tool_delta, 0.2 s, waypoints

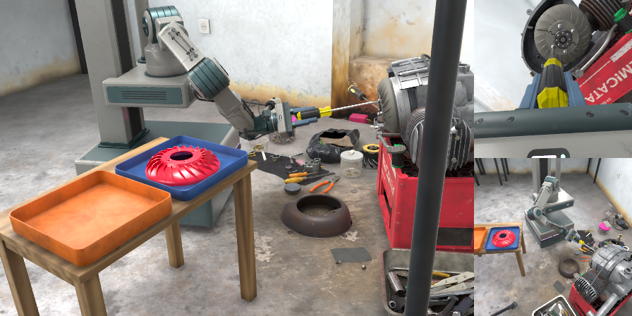R 220 582 1589, 97 -19 -12, 5 68 -73, 31. Base. Camera 952, -2 42 91, 100 6 0

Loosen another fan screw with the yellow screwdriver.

R501501502500499444490 B500500500
